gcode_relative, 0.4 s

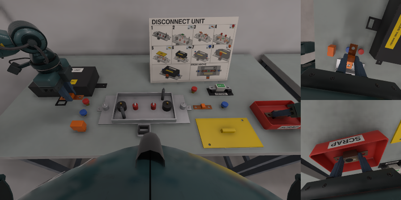R 392 -540 30, 43 1 -90, -3 100 0, 43. L 419 296 114, 0 0 -100, 100 1 0, 21. Base. Head 0 50. Camera 106 0 459, 64 0 -77, 0 -100 0

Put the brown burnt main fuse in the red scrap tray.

T1 G91 G1 X-0.1 Y0.3 Z-1.1 A0.0 B0.0 C0.0 S58.5
T2 G91 G1 X0.0 Y0.0 Z0.0 A0.0 B0.0 C0.0 S12.1
